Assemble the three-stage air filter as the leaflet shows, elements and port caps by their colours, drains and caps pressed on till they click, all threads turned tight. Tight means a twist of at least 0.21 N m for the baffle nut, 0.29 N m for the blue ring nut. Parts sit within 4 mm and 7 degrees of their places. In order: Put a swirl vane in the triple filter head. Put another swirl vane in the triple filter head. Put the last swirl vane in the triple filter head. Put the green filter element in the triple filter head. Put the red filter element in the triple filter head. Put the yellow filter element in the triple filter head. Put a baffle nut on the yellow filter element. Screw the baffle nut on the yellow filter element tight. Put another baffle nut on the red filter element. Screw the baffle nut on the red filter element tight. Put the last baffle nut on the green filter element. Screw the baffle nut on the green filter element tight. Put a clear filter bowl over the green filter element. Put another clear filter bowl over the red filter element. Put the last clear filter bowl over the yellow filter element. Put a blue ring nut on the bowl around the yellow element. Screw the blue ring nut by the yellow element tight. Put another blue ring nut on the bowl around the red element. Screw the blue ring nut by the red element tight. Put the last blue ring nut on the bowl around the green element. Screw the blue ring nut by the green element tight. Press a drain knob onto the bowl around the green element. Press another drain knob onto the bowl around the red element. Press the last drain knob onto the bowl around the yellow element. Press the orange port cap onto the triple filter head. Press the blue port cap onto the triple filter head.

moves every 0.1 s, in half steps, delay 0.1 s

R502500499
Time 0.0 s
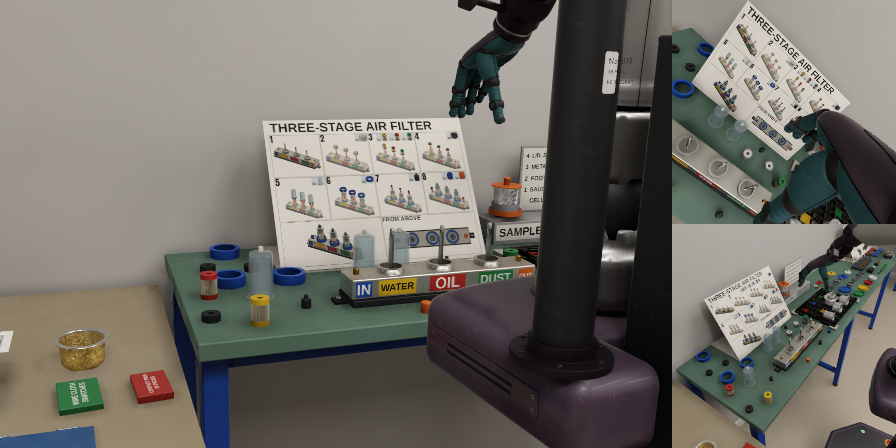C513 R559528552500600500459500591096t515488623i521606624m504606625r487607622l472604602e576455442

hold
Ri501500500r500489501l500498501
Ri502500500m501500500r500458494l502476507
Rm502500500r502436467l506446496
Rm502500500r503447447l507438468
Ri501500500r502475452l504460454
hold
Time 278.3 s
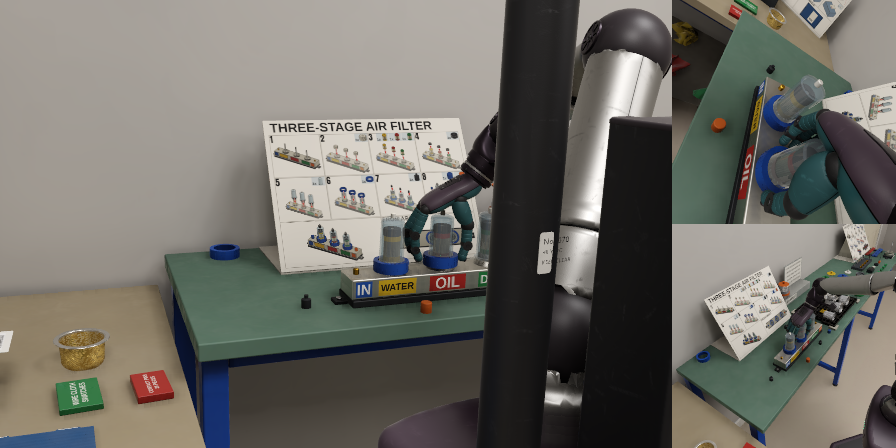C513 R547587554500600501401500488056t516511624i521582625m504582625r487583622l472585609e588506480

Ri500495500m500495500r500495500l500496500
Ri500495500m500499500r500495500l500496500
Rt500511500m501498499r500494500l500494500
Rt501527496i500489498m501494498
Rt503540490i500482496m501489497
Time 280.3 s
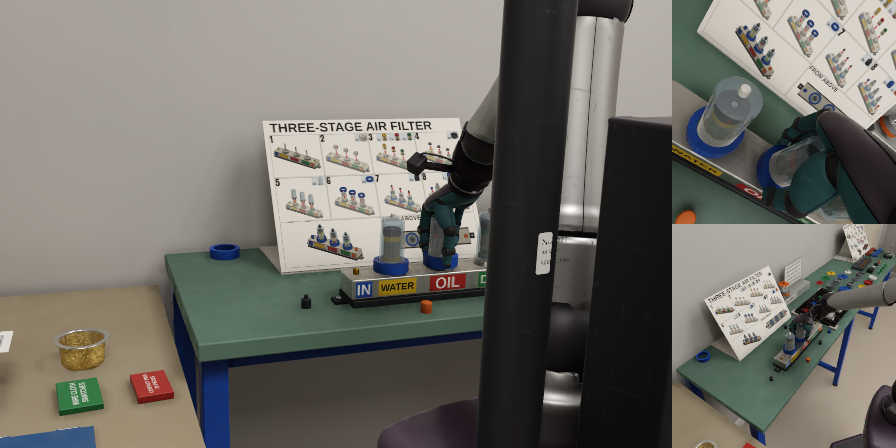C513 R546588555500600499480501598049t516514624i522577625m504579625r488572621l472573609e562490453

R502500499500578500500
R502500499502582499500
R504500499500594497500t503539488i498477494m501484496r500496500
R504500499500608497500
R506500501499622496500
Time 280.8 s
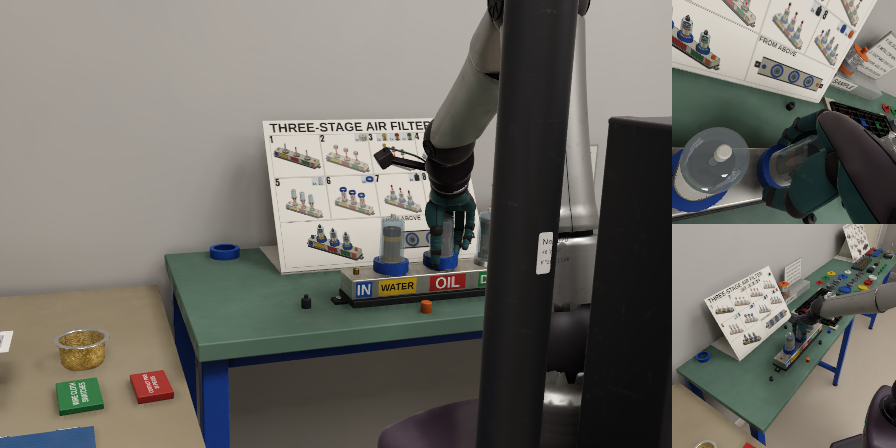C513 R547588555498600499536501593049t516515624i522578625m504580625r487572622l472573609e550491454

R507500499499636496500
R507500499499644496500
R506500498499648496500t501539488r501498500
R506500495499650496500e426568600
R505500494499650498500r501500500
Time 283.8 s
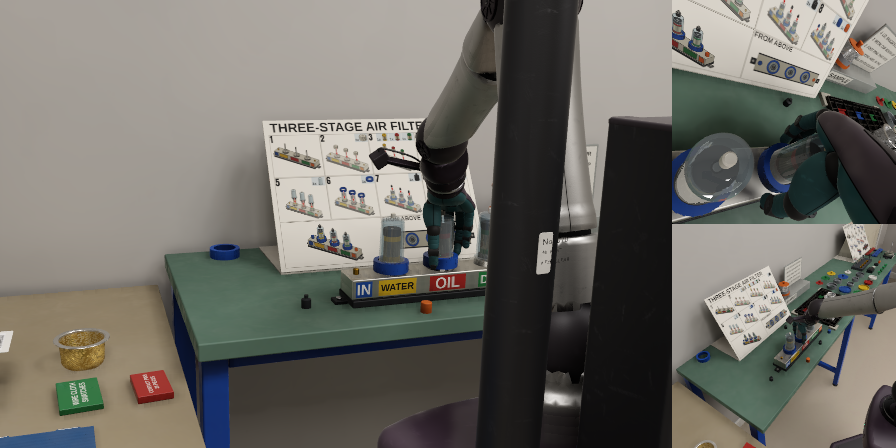C513 R546588554500600498517502599064t515507624i521586625m504586625r488587622l473589609e555490452

R504496499503424500500
R503494498501424502500
R503496498502420503500
R502494499502408503500
R502496499502396503500
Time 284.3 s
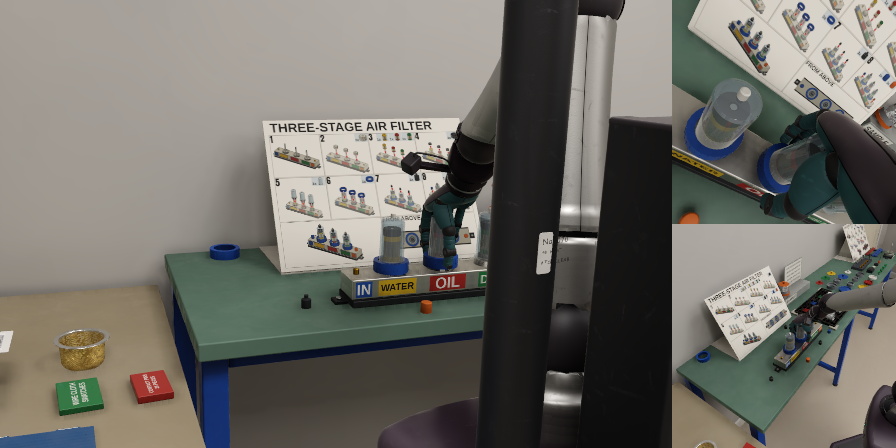C513 R547588554501600499464502593064t515507624i521586625m504586625r488587622l473589609e567491455

R502494499501380504500
R503496498501368504500
R505496496501360504500
R508500497500356503500t500504500i500496500m500496500r500497500l500499500
R508502497500372503500t500506500i500495500m500495500r500495500l500497500
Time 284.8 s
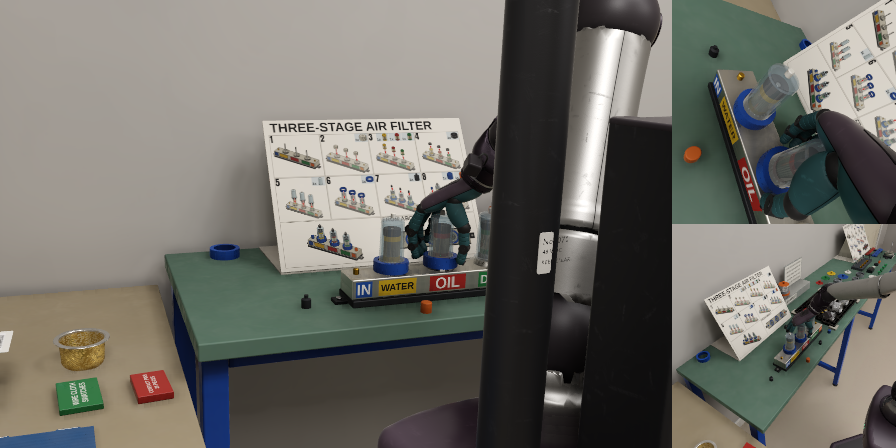C513 R546587554501600500406501534064t515507624i521586625m504586625r488587622l473589609e582499471

R508504497498394501500i500495500m500495500l500498500
R506502498498430501500t499500500i500495500m500495500r500495500l499501499
Ri500495500m500495500r500495500l499503498
R503500498497484500500t499499500i500495500m500495500r500495500l499503498
Rt500506500i500498500m500499500r500495500l499496498
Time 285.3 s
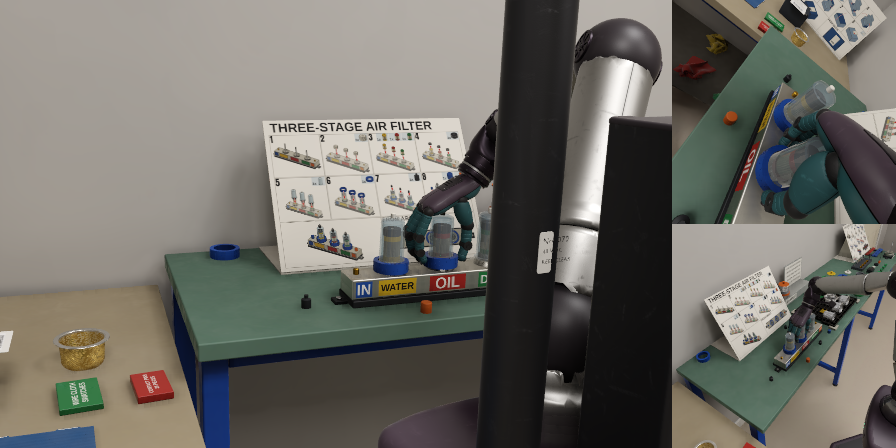C513 R547588554500600501403500477055t515510624i521579625m504579625r488579622l473583611e586507482

Rt501522498i500491499m500496499l499494498
Rt502536493i500483497m501492498
R500500497t503539490i500479496m501488497
Rt503539488i499476494m501485496r500498500l500499500
R498500497500508500500m501484496r500496500l500497500
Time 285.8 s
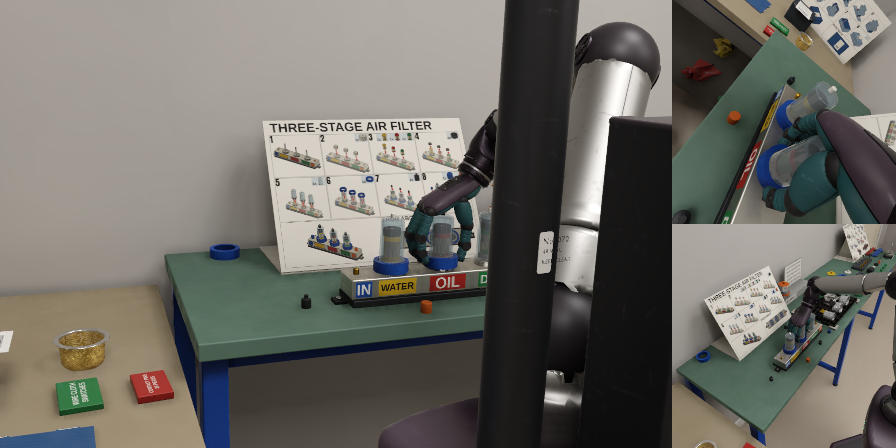C513 R548588554500600500403500476049t516515624i522578625m504580626r488575622l473577609e586507482

R498500497500528500500i499476494
R496500498500558500500t502539488m501484496r500494499
R494500499500594500500
R494500499500622500500
R496500501502640499500
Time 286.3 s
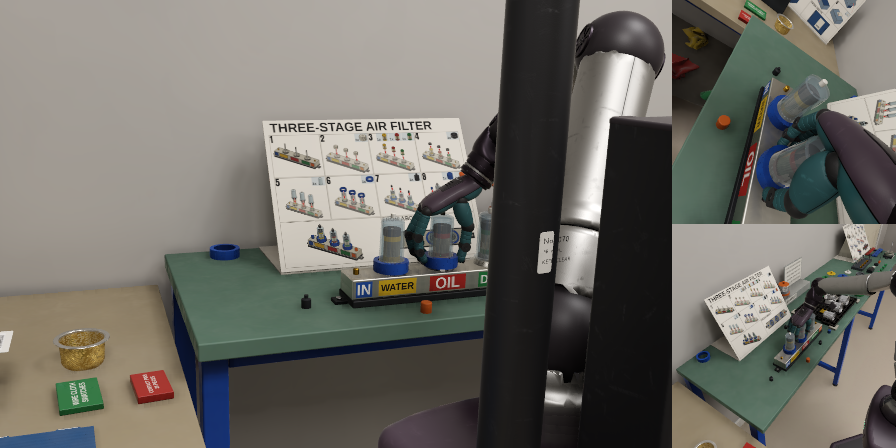C513 R547588554500600499400500510049t516514624i522577625m504579625r487571622l472574609e583500473

R498500501503642500500t503541488i498478495r501498499
R500500500503632500500
R500500500503620500500
R501500502503606500500
R502500499503594500500
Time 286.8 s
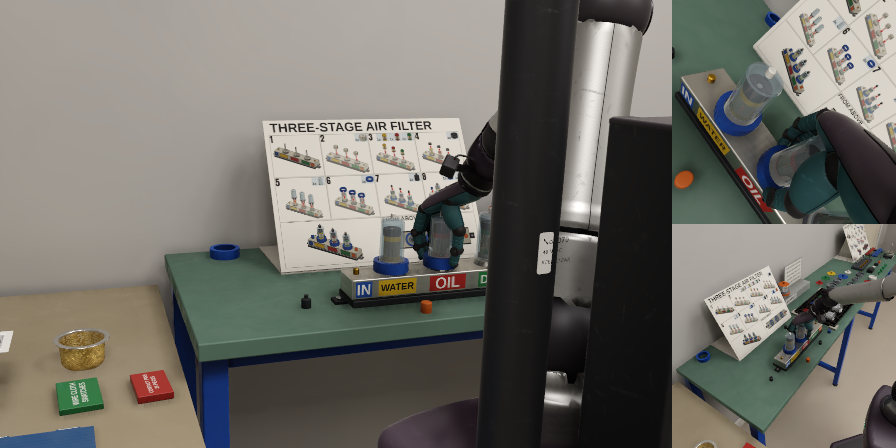C513 R546588554501600499446501584049t515514624i522577625m504579625r488572621l472574609e568491457

R502500499503586500500
R502500499500580500500
R502500499500578500500
R502500499500580500500
R503500500502584499500
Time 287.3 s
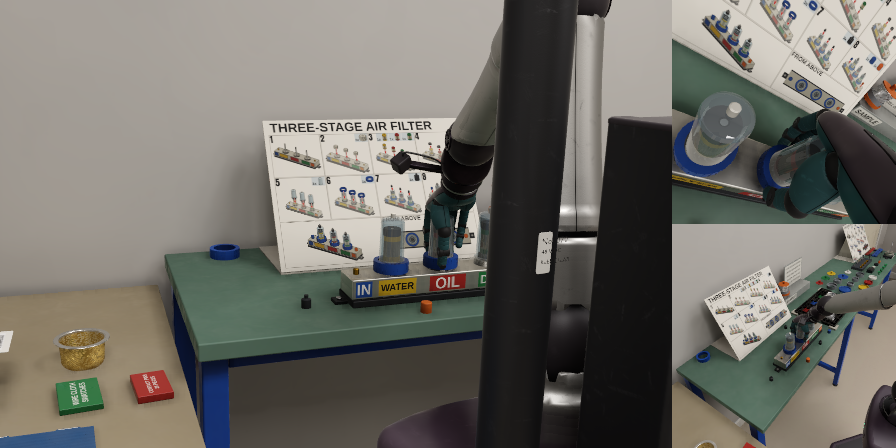C513 R546588555499600499502501600049t515514624i522578625m504579625r488572621l472574609e556490452

R504500499500596497500
R504500499500608497500
R506500501500624497500e420526544
R507500499501636494500
R507500499499644496500
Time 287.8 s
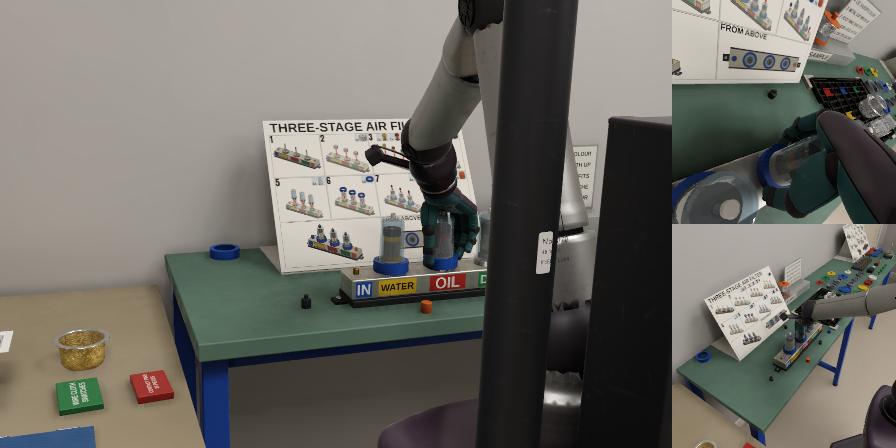C513 R547588556498600500566502575049t516515624i522578625m504579625r488572621l472574609e542493458

R508500497499648496500
R506500495499650498500
R506500495499650498500
R505500494499650498500
R504500492497650500500t500540488i498476495r500497500
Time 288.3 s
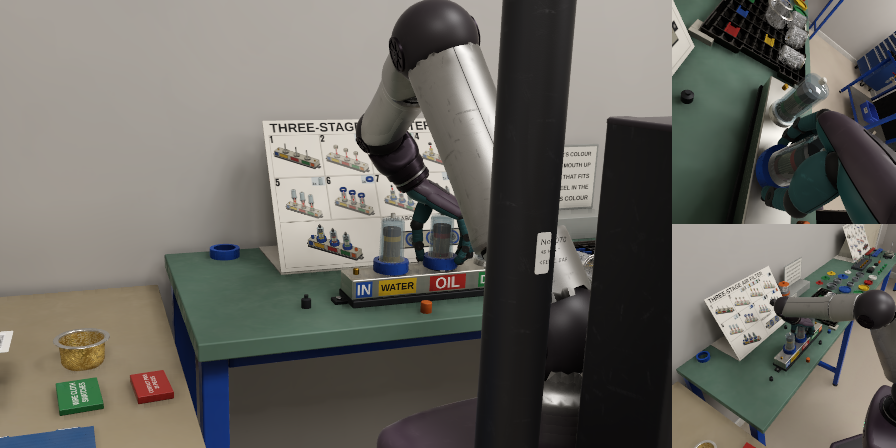C513 R548588556499600501599501483049t517514624i522578625m504579625r488572621l472574609e527507476

R504500492497634500500e503572599
R502500493496612501500t500538489i499477495m501486497
R502500493496576501500t499519497i500489498m500493499r500499500
Rt501500500i501500500m500501500r500501500
R501500494498512501500t500498500i500503500m500503500r500503500l500503500
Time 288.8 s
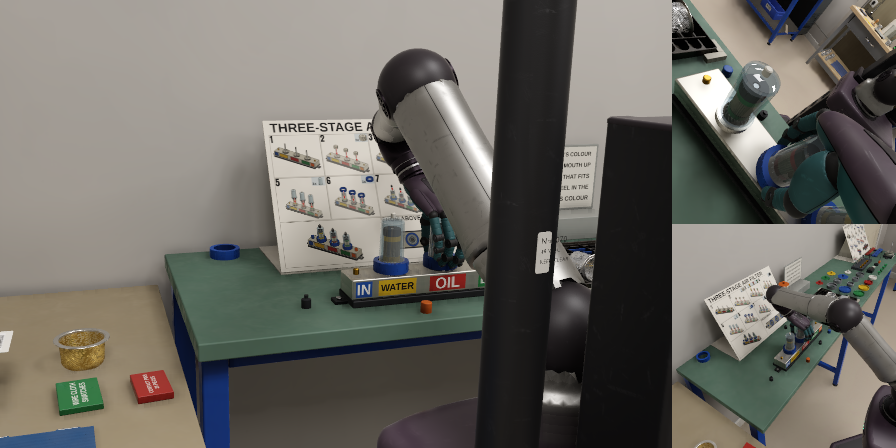C513 R549588555500600500557500418050t517513625i522577625m504579625r487571622l472574609e528517490

R500500497498494501500t501497500i499505500m500505500r500505500l500505500
R499498498500476500500t499491499i499510500m500510500r500513500l500515500
R500494500500456500500t498493500m500505500r500513500l500512500
R500494500500426500500t498496500i500503500
R500494500500396500500t499502500l500502500
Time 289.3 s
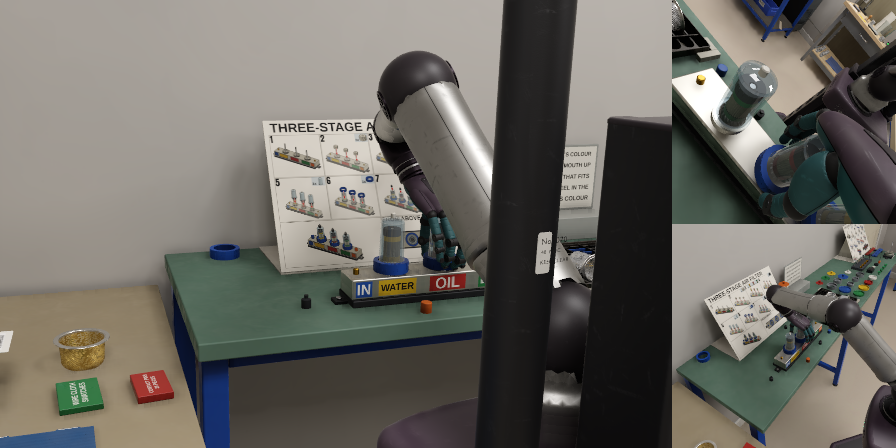C513 R548588555500600500566500425069t516504624i521588626m504587625r487585622l472588609e527514487

R498496501500372500500
R496496501500360500500t499503500
R496496501502354499500
R494498499502352499500
R494498499502352499500
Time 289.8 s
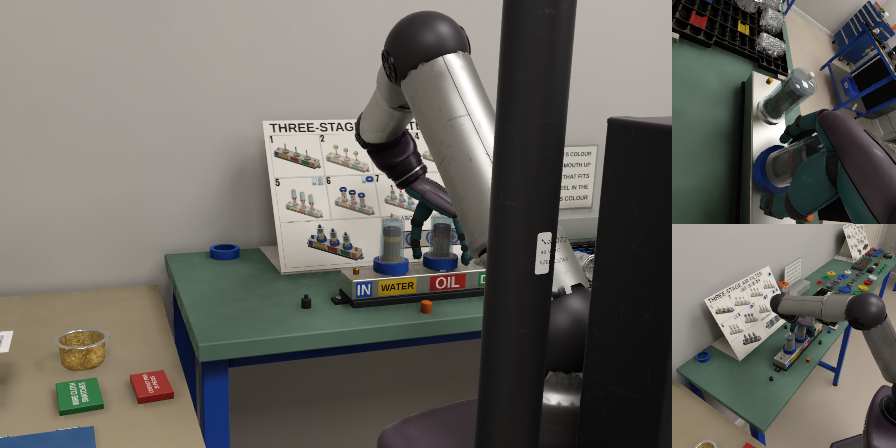C513 R548588555499600500600501503064t515507624i521586626m504587625r487587622l472589609e531500468

R493500498502352499500
R495498496502358499500
R495498494502368499500
R498498494503380500500
R499498496503396500500
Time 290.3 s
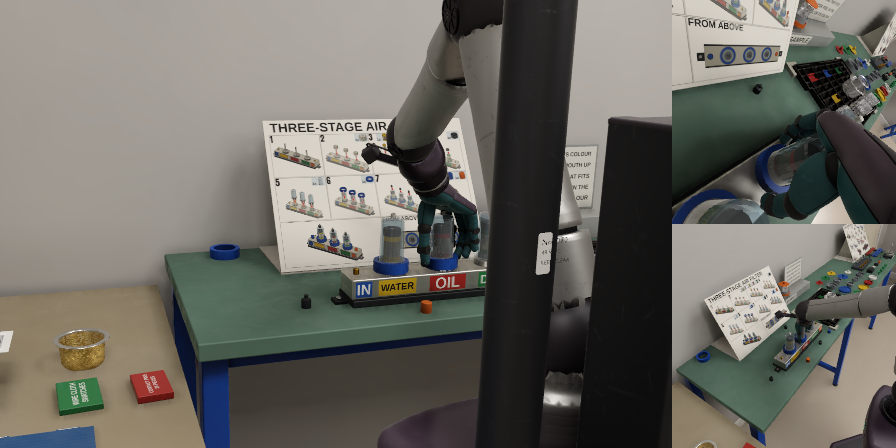C513 R547588555500600499554501584064t515507624i521586626m504587625r487587622l472589609e547491454

R502496496503408500500
R503494498503418500500
R503494498503422500500
R504496499503424500500
R504496499501424502500
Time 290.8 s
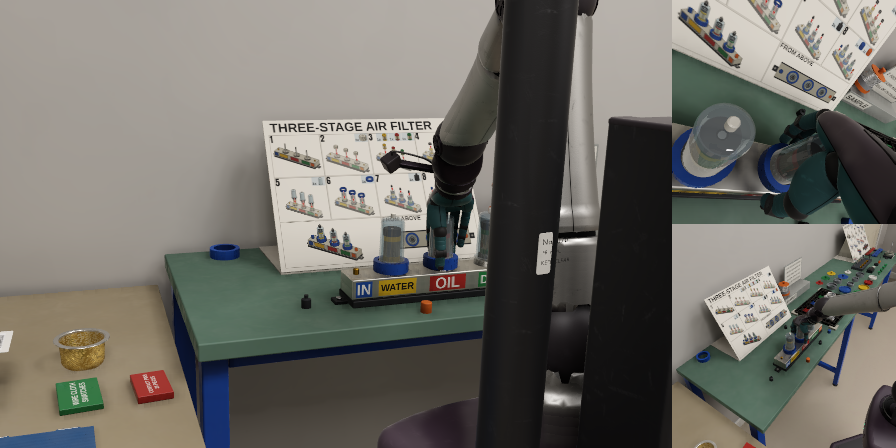C513 R546588554501600498494502600064t515507624i521586626m504587625r487587622l472589609e559490453

R504496499502418503500
R502494499502408503500
R500496497502396503500
R502494499501380504500
R503496498501366504500e589544585
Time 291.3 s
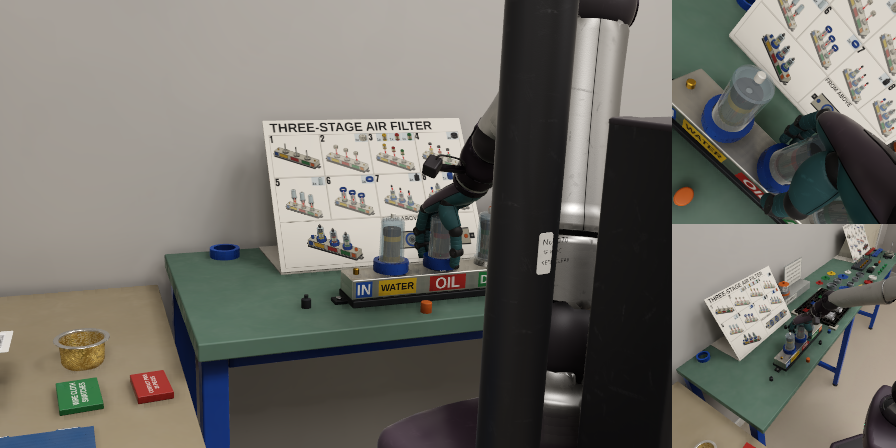C513 R547588554502600499438502578064t515507624i521586626m504587625r487587622l472589609e572493460

R506496498499358506500
R508500497499358506500t500505500i500496500m500495500r500496500l500496500
R508500497500374503500r500495500
R508502497498398501500t500505500i500495500m500495500l500496500
R506502498498434501500t500499500i500495500m500495500r500495500l500496500
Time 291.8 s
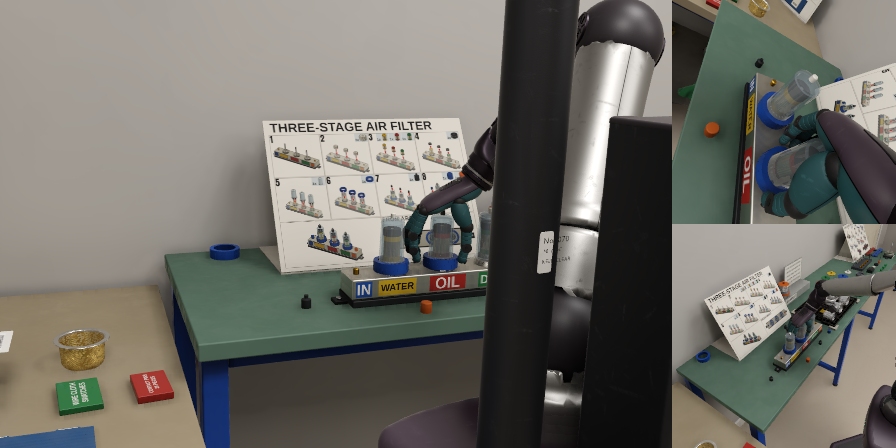C513 R547588554500600501400500498058t515510624i521583626m504582625r487583622l472585609e585504478

R503500498498464501500i500495500m500495500r500495500l500496500
Ri500495500m500495500r500495500l500496500
Rt500501500i500499500m500499500r500494500l500494500
Rt501515499i499493499m500497499
Rt502531495i499486497m501493498
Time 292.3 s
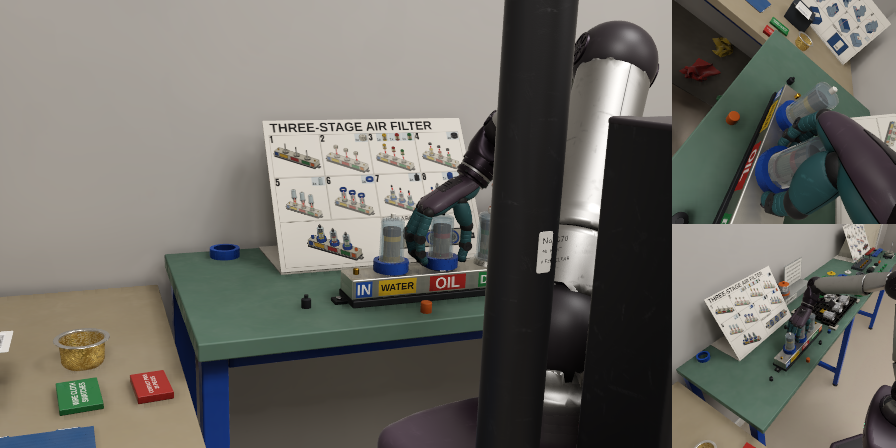C513 R547588554500600500403500476054t515509624i521578626m504579626r487575622l472578610e586507482

Rt503541489i499479495m501488496
Rt502538490m501488497
R499500498500510500500t502539489i499476495m501484497r500497500l500497500
R499500498500530500500m501484496
R496500498500560500500
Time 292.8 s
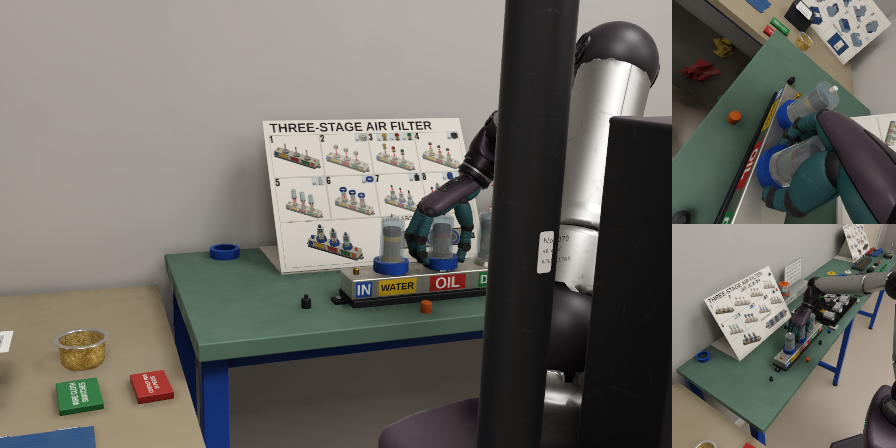C513 R548588554500600500402500478049t516514624i522577625m504579626r487573622l472575610e586506481

R497500500500594500500t503540488r501494498
R496500501500620500500
R497500500500634500500
R498500501500636500500
R500500500502632499500r500497500
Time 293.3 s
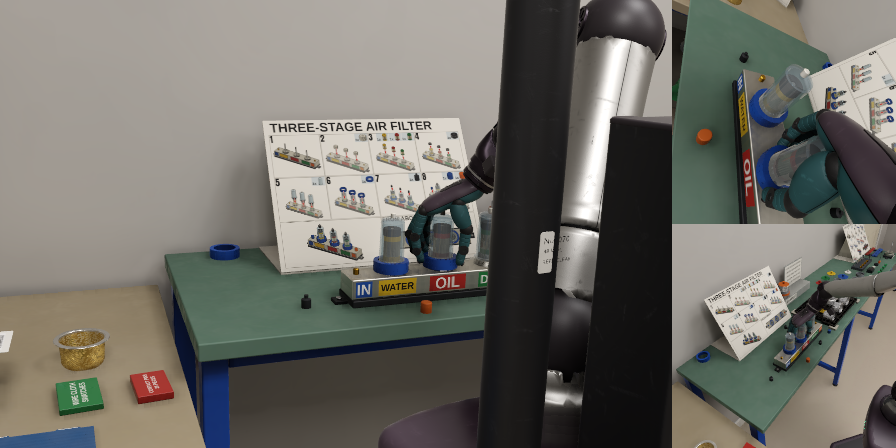C513 R547588554500600499411501546049t516513625i522577625m504578625r488571621l472573610e578495465

R500500500502622499500
R502500499503608500500
R502500499503594500500
R502500499503584500500t501539488r501495499
R502500499502580499500
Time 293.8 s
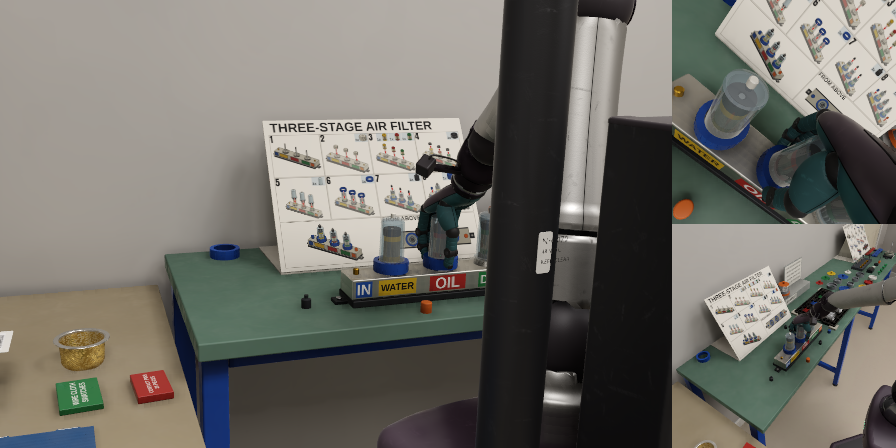C513 R546588555500600499470501595049t516514624i522577626m504579625r487571622l472573610e563490454

R502500499500578500500
R502500499499578498500
R502500499499582498500
R504500499500592497500
R504500499500604497500
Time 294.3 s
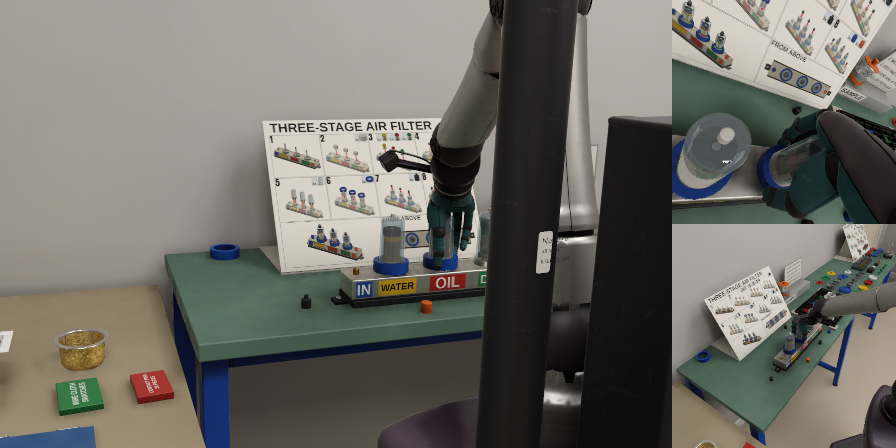C513 R546588555498600499524501597049t515514624i522578626m504580625r487572622l472573610e551490453

R507500499499618496500
R506500498499624496500
R506500498499612496500
R505500496499592496500
R504500495498566497500
